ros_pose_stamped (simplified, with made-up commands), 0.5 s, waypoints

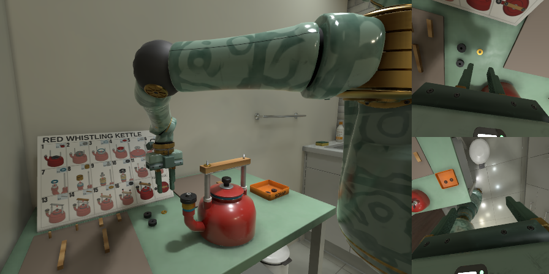R 381 -297 410, 3 0 -100, -1 -100 0, 110. L 528 362 95, -2 -1 -100, 1 -100 1, 32. Base. Camera -42 570 345, 83 -54 -13, -54 -84 0
right_pose: {position: {x: 0.3811, y: -0.2968, z: 0.4104}, orientation: {x: -1.000, y: 0.004, z: -0.014, w: 0.002}}
right_gripper: {position: 0.1100}
left_pose: {position: {x: 0.5279, y: 0.3617, z: 0.0953}, orientation: {x: 1.000, y: 0.005, z: -0.009, w: 0.004}}
left_gripper: {position: 0.0321}
base: {forward: 0.0000, left: 0.0000, turn_left: 0.000}

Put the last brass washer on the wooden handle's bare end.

right_pose: {position: {x: 0.3810, y: -0.2968, z: 0.4104}, orientation: {x: -1.000, y: 0.004, z: -0.013, w: 0.003}}
left_pose: {position: {x: 0.5411, y: 0.3665, z: 0.0470}, orientation: {x: 1.000, y: 0.002, z: -0.002, w: 0.002}}
